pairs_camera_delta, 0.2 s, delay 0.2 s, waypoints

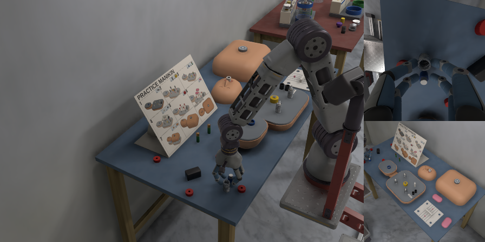R 176 224 1474, 4 80 60, -93 -19 33, 24, tips 19 -20 147, 18 20 147, -18 19 146, -18 -19 146. Base. Camera 1108, -5 -80 -60

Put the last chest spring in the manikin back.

position x=+0 y=-3 z=-2 grip=-17 thumb thumb_x=+0 thumb_y=+12 thumb_z=-5 index index_x=+0 index_y=-17 index_z=-6 middle middle_x=+0 middle_y=-15 middle_z=-6 ring ring_x=+0 ring_y=+15 ring_z=-5 | base forward=+0 left=-1 turn_left=+0.0
